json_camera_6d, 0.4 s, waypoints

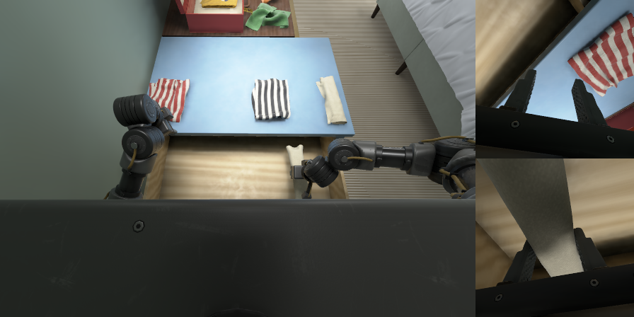R 250 60 790, 1 10 99, -100 -1 1, 51. L -241 -118 683, 4 -1 100, -51 -86 1, 50. Base. Head 0 66. Camera 1489, 0 -41 -91
{"right": {"position": [0.250, 0.060, 0.790], "rotation": [-0.009, 0.995, -0.101, -1.000, -0.008, 0.007], "gripper": 0.051}, "left": {"position": [-0.241, -0.118, 0.683], "rotation": [-0.862, 0.506, 0.036, -0.506, -0.862, 0.012], "gripper": 0.050}, "base": [0.000, 0.000, 0.000], "head": [-0.002, 1.153]}

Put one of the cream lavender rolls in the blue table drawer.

{"right": {"position": [0.250, 0.066, 0.805], "rotation": [-0.002, 0.995, -0.099, -1.000, -0.002, 0.000], "gripper": 0.049}, "left": {"position": [-0.241, -0.118, 0.683], "rotation": [-0.862, 0.506, 0.036, -0.506, -0.862, 0.012], "gripper": 0.050}, "base": [0.000, 0.000, 0.000], "head": [-0.002, 1.153]}
